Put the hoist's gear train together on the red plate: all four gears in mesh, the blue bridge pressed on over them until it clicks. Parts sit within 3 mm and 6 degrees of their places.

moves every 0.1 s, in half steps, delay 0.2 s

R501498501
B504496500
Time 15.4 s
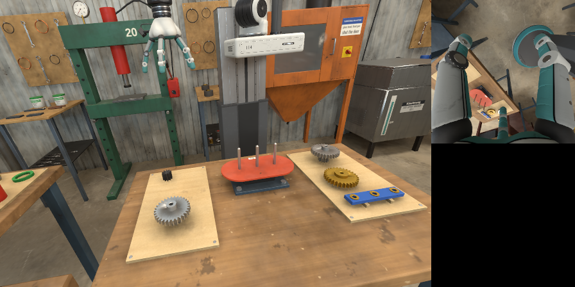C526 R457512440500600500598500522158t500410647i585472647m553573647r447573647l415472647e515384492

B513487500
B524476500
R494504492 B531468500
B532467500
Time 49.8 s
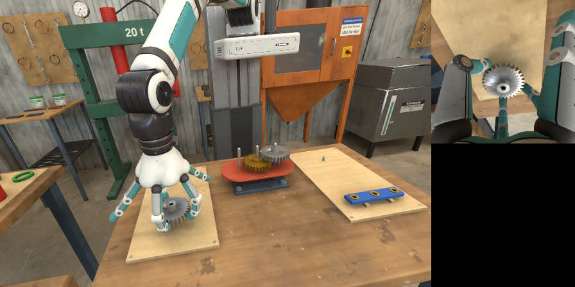C526 R469578332500600500554500416074t500455647i611464631m527537647r473537647l389464631e498459412

R500462503t500515496i492502506m492488496r508489497l508502506
R503430503t500514496i494502505m492489496r507490497l506502504
R518416516i496501503m493490497r507491497l504501503
R537420533t500513496i496501503l505502503
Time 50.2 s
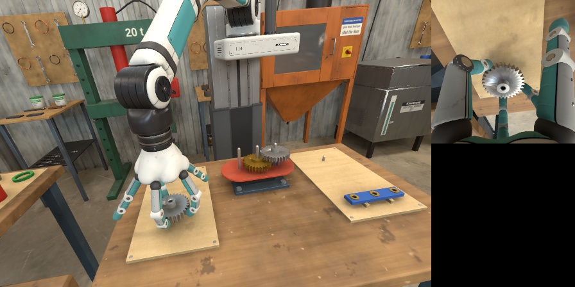C526 R469576332500600500554500416072t500456646i605466636m526536646r474536646l396466637e498457413

R553424545t500513497i498501502l506502504
R561426552t500512497r506492498l503501502
R567430557l503501502
R568436559
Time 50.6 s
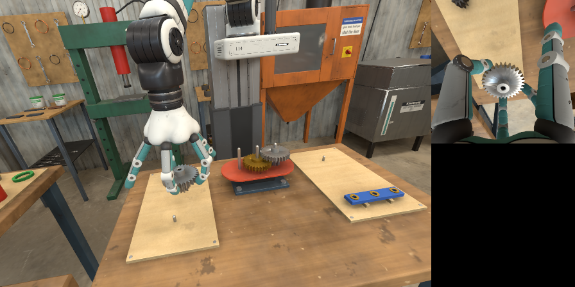C526 R477558339500600500554500416072t500456646i599468640m526536647r474536646l403468642e502436416

R573458563501500499500
R579480568t500512497m494491498l501500500
R582496571
R579500568t500511497
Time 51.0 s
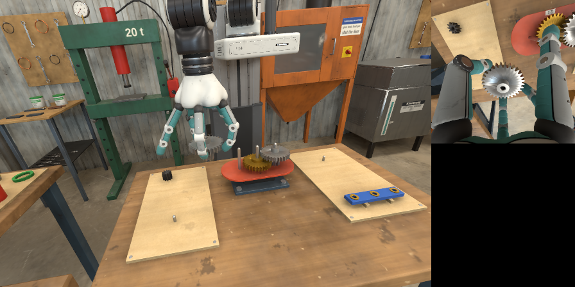C526 R492548351500600500553500416073t500456646i598469641m526536647r474536646l405469643e509417424

R564502555r506493498l502501501
R546500539m494491497r505493498l503501502
R524498521t500510497l504501502
Rm494492497
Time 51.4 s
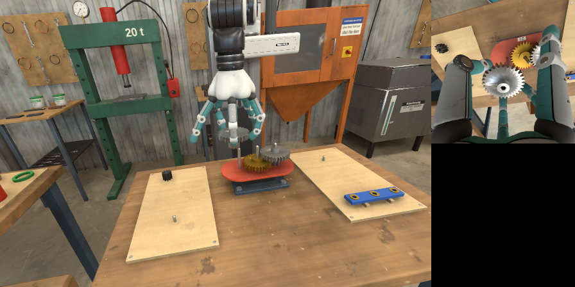C526 R507549364500600500554500416073t500456646i598469641m526536647r474536647l406469643e517408429

Rl501500500
Rl501501500
hold
hold
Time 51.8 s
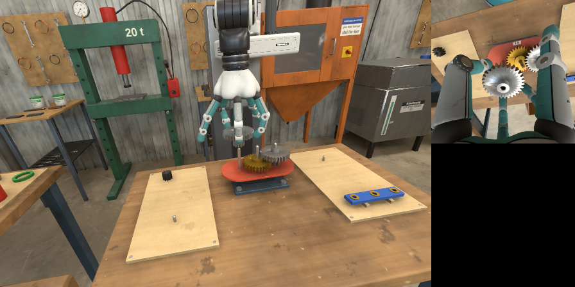C526 R509549365500600500554500416073t500456646i598469641m526536647r474536647l409470645e518407430

Rt500511497m494491498r506492498l501500500
R497494503
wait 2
R500496503
hold
R500502503t500510497m494492497r505493498
R500512503
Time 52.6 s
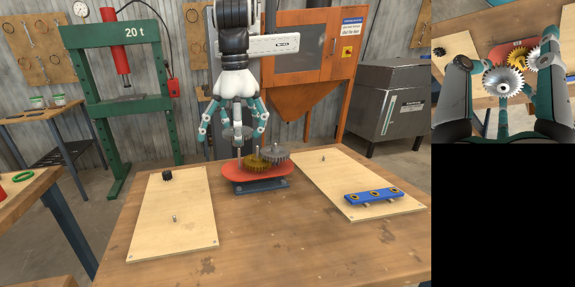C526 R509549366500600500554500416073t500456646i598469641m526536647r474536647l411471645e518407430

R500522503t500510498
R500530500m495492498
R499538501
R500546503
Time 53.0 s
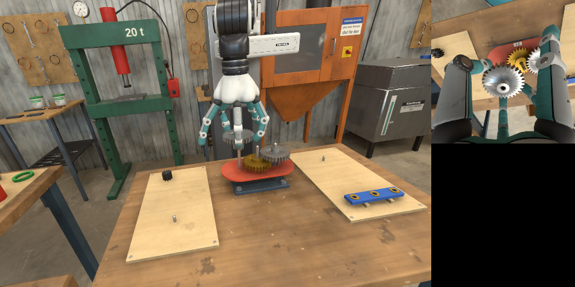C526 R509552366500600500554500416073t500456646i598469641m526536647r474536647l411471645e518409428

R500542503
R499532501
R499524501t500509497r504494498
R499522504m494493498
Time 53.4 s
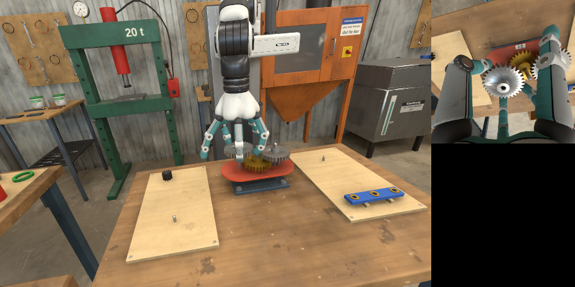C526 R509562366500600500554500416073t500456647i598469641m527536647r474536647l411471645e517415424

R499516504t500508498
Rt500509498
Rm494491498r505492498
Rt500510497m494491497
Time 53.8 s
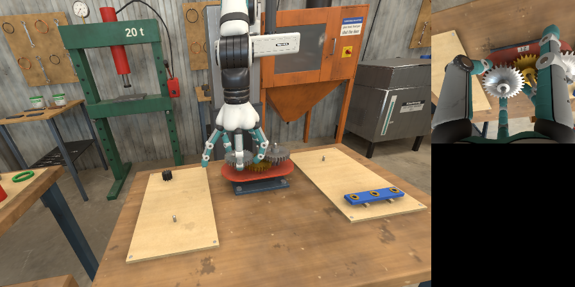C526 R509567366500600500554500416073t500456646i598469641m526537647r474537647l411471645e517419421

hold
R499500501t500505499i501500499m497495499r502496499
R499498501t500499500i501500500m500500501r500500501
R499496501m500501500r500501500
R499496501t500499500i501499499m500501500r499501500
Rm500501499
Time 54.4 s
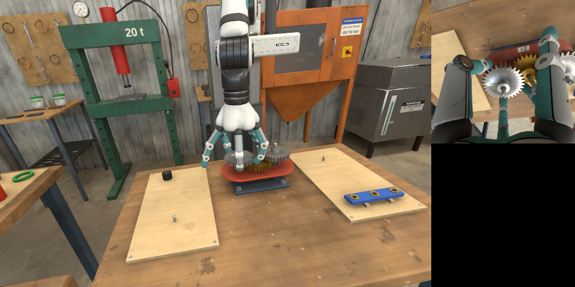C526 R509567366500600500554500416075t500455647i597469642m527537647r473537647l411471645e517419421

Rt500499500i501500500m501501500r499501500l498500499
Rt500495500i501500499m503504500r497504500l497499499
Rt500494500i508497494l487496493
Rt500496500i509497493m502502500r498502500l484495491
R500494503l485495490
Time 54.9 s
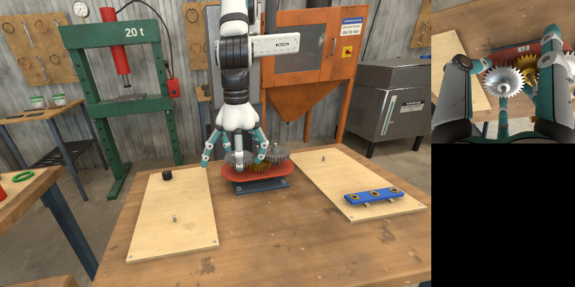C526 R509567366500600500554500416079t500453647i599468641m528539647r472539647l410471644e517419421

R500474503i506498495l488496491
R495450503i508497493m500500499l492497493
R466444508
R431452514
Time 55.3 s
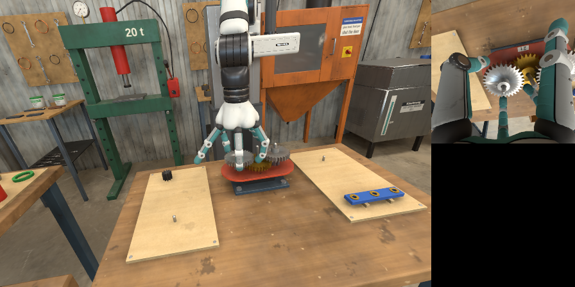C526 R509565366500600500554500416086t500449647i605466636m530541647r470541647l393465634e517417422

R406466518i504499496l498499498
R395478519500502500500
R395494519
R398508518i503499497l499500499
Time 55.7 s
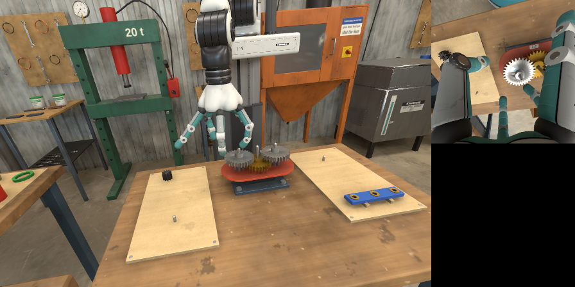C526 R499556367500600500554500416086t500449647i611464631m530541646r470541647l389464631e511411428

R403532518500502500500
R409552518
R414562515500502503500l498500498
R419564516500502503500
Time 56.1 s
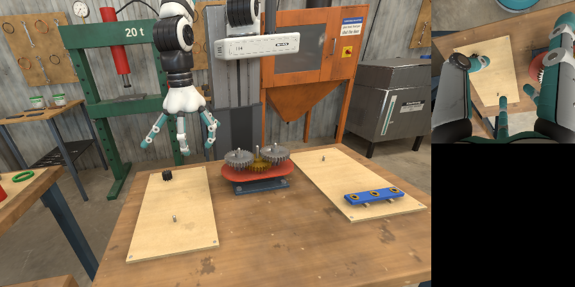C526 R475557371501600500552499415086t500449647i610464632m530541646r470541647l388463630e499414429

R434554514
R452538511
R475518507l497499497
hold
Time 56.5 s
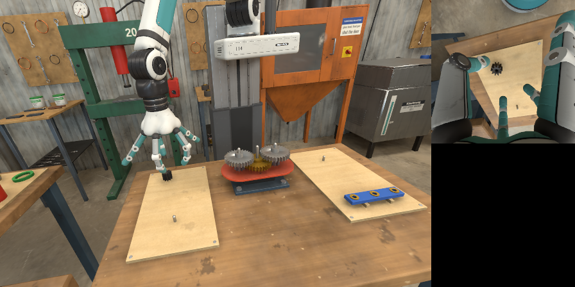C526 R457571374501600500552500414086t500449647i611464631m530541646r470541647l389464631e488426427

hold
Rl498499498
hold
R500498503
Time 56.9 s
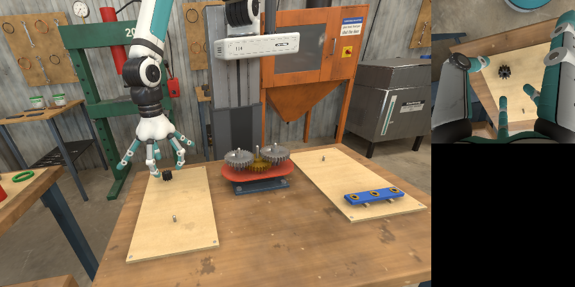C526 R454573375500600500552500414086t500449647i611464631m530541646r470541647l388464630e486429427

R501502501t500503500i502499498m498498500r502497500l500500499
R503512503t500507500m496495500r504494500
R504522501500502500500t500510500m494492500r506492500
R504524501t500511500m493491500r507491500
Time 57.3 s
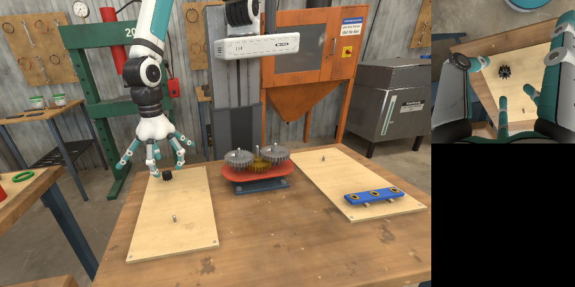C526 R454574375500600500551500414085t500449647i611464631m530541646r471541647l387463629e486429427

R503524503t500511500m493491500r507490500l497499497
R503522503t500511500m493491500r507490500
R501516501m493491500r504494500
R501508501t500505500m497496500r503495500
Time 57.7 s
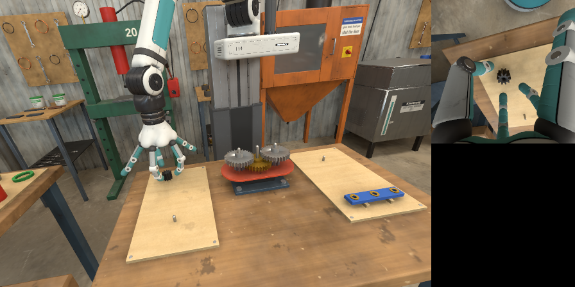C526 R455578375500600500551500414065t500460647i612463630m524533646r477533647l391465633e485433425

Rt500504500m497496500r502497500
Rt500504498i499500500m499497499r503496498l497499497
Rt500501500i500500499m500499500r501499500
Rt500502499m499499499r502498499
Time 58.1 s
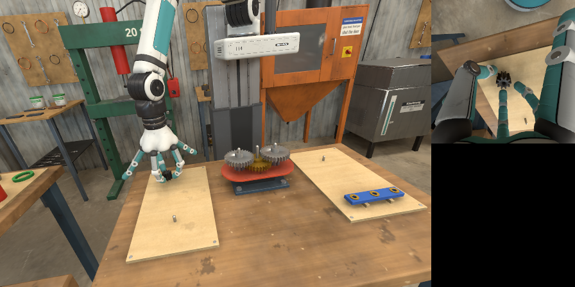C526 R455581375500600500551500414044t500470647i613463629m518525646r482524647l391465632e485435424

Rt500499501m500500501r500500501
Rt500503500m498497500r502497500
Rt500506501m496495501r504495501
Rt500509500m494492500r506492500
Rt500504500m497496500r503496500
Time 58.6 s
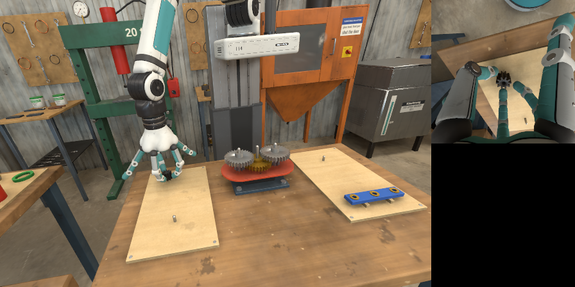C526 R455581375500600500551500414040t500472646i609465633m517523646r484522647l391465632e485435425

Rt500505500m497495500r503495500
Rt500503498i504499496m498497498r502497498
Rt500509496i501500499m495493496r505493496l500500499
R500494503t500512493i497501502m493491494r507490493l503501503
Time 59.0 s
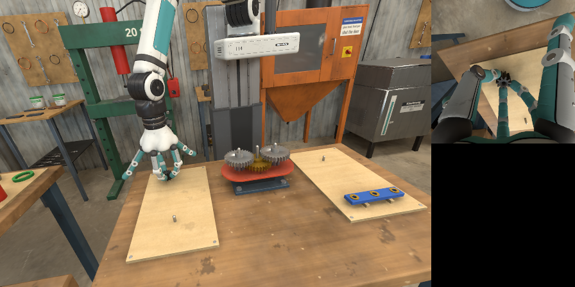C526 R455581375500600500551500414025t500479647i609465633m512517647r488516647l391465632e485435425

R503474503i495502504r507491494l505502504
R510450501t500512494i495502504r507491494l505502504
R537434498i498501502r507490494l505501504
R565430496t500514493i499500500m492490494r508489493l506502504
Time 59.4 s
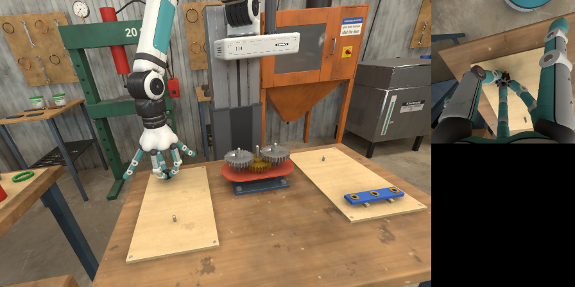C526 R455580375500600500551500414021t500481646i603466637m511515646r489515646l394466636e485433425

R580430494500502500500t500515492m491489493r509487492l504501503
R585432492t500516490m491488492r510486491l502501501
R586434491500502500500i495501503r510487491
R587438492t500515491i493502504r509487492
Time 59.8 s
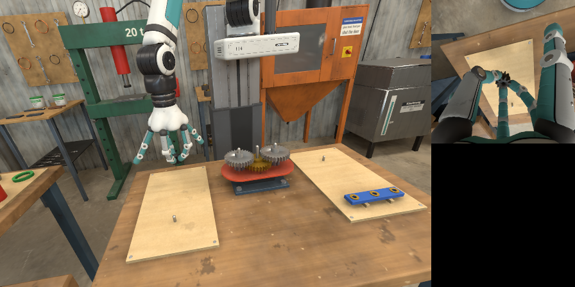C526 R466566373500600500550500413020t500482646i599468640m511515646r489515646l402468641e494421428

R592452494500504497500
R599468492
R603486490501502499500i497501502
R606496490500502500500
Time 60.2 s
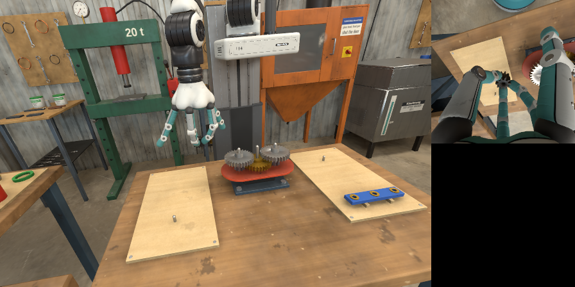C526 R485553371500600499548500412020t500482645i594469643m511515646r489515646l405469643e506410431

R604502491500504500500
R602502492
R583504494i501500499m491489492
R561502495
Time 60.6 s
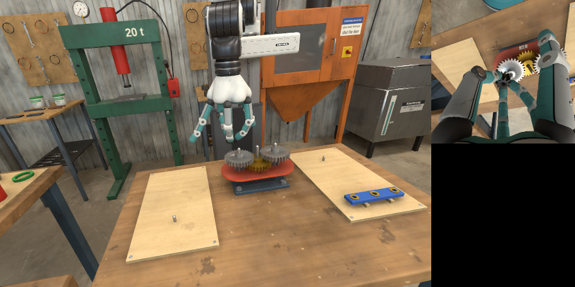C526 R507552369499600500546500411020t500482645i591470645m511515646r489515646l405469643e517408430

R532500497
Ri498501500m492489493r510487491
hold
hold
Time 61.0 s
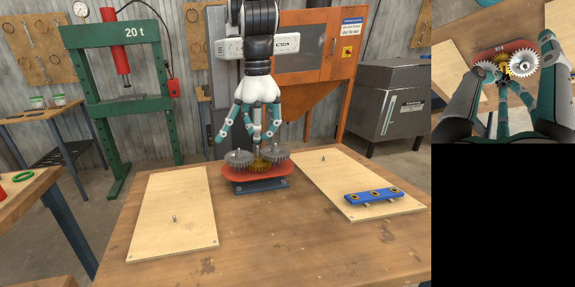C526 R521553367499600500546500411020t500482645i592470644m511515646r489515646l405469643e525408428

hold
hold
R499508501
R499518501
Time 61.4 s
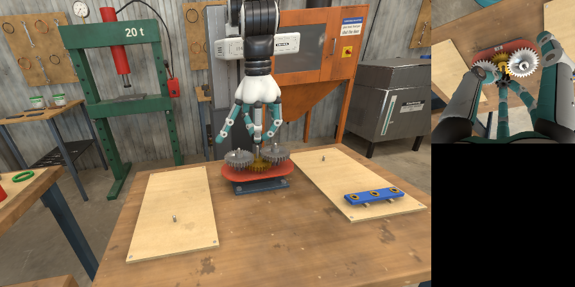C526 R521553367500600500546500411020t500482645i589471644m511515646r489515646l405469643e525408428

R499526501
R499528501
R499526501
R499524501
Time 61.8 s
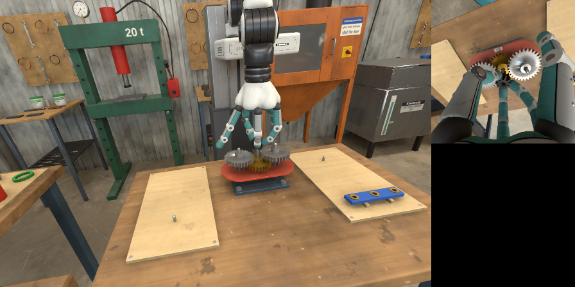C526 R521557367500600500546500411020t500482645i589471644m511515646r489515646l405469643e524410426

R497522503
R499520501
R499512501i500500501m490490492
hold
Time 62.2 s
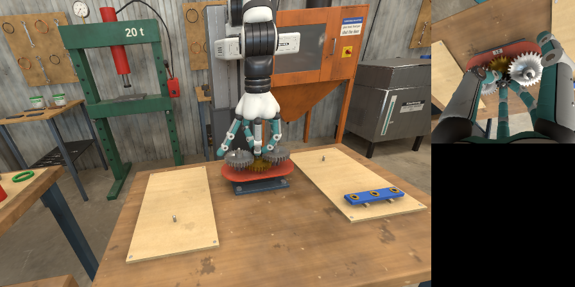C526 R521563367500600500546500411020t500482645i589471644m511515646r490515646l405469643e524414424

hold
Rt500508496i499500500m495495497r505493496l498499499
Rt500499500i500500499m500499500r500499500l499500500
R499498501m501500500r500501500
